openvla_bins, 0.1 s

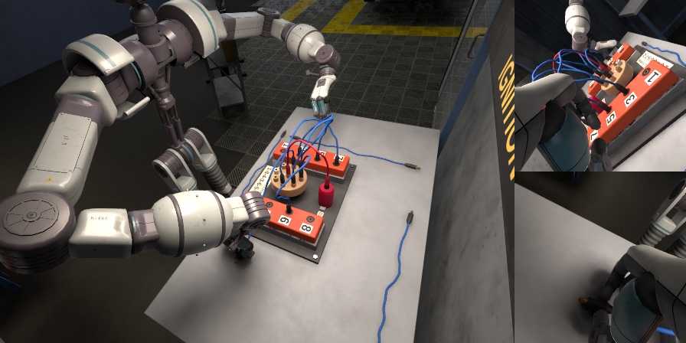R -52 275 872, 28 80 54, -76 -16 63, 6, tips 24 39 133, 26 77 135, 9 54 92. L 279 -218 1081, 28 89 36, 52 -46 72, 6, tips 24 -39 133, 26 -77 135, 9 -54 93. Base. Camera 807, -14 -70 -70

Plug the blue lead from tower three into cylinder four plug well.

128 128 128 128 128 128 13 128 128 128 128 128 128 128 128 128 128 128 128 128 128 128 13 128 128 128 128 128 128 128 128 128 128 128 128
